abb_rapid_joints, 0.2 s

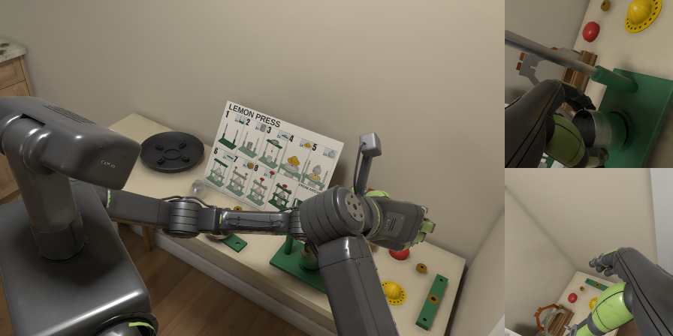R joints 101 55 -59 121 -118 90 -47, 508 -188 502, 60 61 -51, 65 -75 -13, 96, tips 15 -12 123, 21 106 124, 4 106 125, -13 107 122, -28 104 102. L joints 53 0 -49 64 3 -82 32, 625 42 77, 2 31 -95, -100 9 1, 51, tips 15 -9 125, 23 -75 125, 6 -75 125, -10 -43 56, -22 -42 51. Torso joints 468. Base. Camera 1 -488 977, 46 64 -62, 84 -54 7
T_ROB_R: MoveAbsJ [100.8,55.1,-59.3,120.8,-118.0,90.4,-47.4], vmax, fine, tool0;
T_ROB_R: g_MoveTo 96.0;
T_ROB_R: Set_thumb [14.9,-12.0,123.1];
T_ROB_R: Set_index [21.1,105.6,124.2];
T_ROB_R: Set_middle [3.9,106.3,125.3];
T_ROB_R: Set_ring [-12.5,106.7,121.6];
T_ROB_R: Set_little [-28.2,104.3,102.2];
T_ROB_L: MoveAbsJ [52.6,-0.5,-49.0,64.4,2.7,-81.9,31.9], vmax, fine, tool0;
T_ROB_L: g_MoveTo 50.6;
T_ROB_L: Set_thumb [15.3,-9.4,124.5];
T_ROB_L: Set_index [23.5,-75.0,125.2];
T_ROB_L: Set_middle [6.3,-75.0,125.1];
T_ROB_L: Set_ring [-9.9,-42.9,56.1];
T_ROB_L: Set_little [-21.9,-41.8,50.6];
Set_torso [467.9];
Set_base [0.0,0.0,0.0];

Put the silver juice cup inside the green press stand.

T_ROB_L: MoveAbsJ [53.6,-1.1,-51.0,62.5,2.6,-81.7,32.7], vmax, fine, tool0;
T_ROB_L: g_MoveTo 35.9;
T_ROB_L: Set_thumb [16.4,-30.6,122.5];
T_ROB_L: Set_index [22.6,-66.2,123.6];
T_ROB_L: Set_middle [6.1,-63.4,121.4];
T_ROB_L: Set_ring [-10.0,-43.2,56.1];
T_ROB_L: Set_little [-21.1,-41.0,51.2];
